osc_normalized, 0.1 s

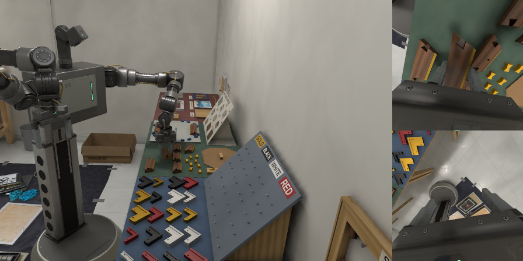R 450 -376 1170, 0 0 -100, 0 -100 0, 110. L 455 293 864, 0 0 -100, 66 75 0, 46. Base. Camera 1412 -1010 1643, -47 80 -37, 85 52 5

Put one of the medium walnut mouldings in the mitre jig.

[0.000, 0.000, 0.000, 0.000, 0.000, 0.000, -1.00, -0.073, 0.156, 0.004, -0.002, 0.000, 0.190, 0.30, 0.000, 0.000, 0.000]
